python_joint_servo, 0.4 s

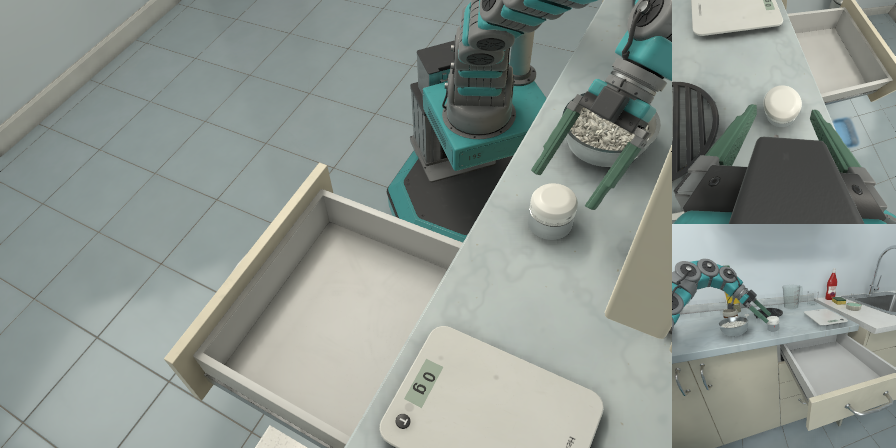R joints 25 10 -16 5 -11 35 57, 658 -126 919, 30 -63 -72, -90 -43 0, 80. Torso joints 214. Camera 1162 -478 1602, -62 3 -78, 23 96 -14
arm.servo_j([0.432, 0.168, -0.276, 0.082, -0.193, 0.609, 0.997])
arm.gripper.move(0.080)
torso.move(0.214)

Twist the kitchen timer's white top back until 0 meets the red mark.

arm.servo_j([0.441, 0.181, -0.259, 0.080, -0.199, 0.600, 0.976])
arm.gripper.move(0.040)
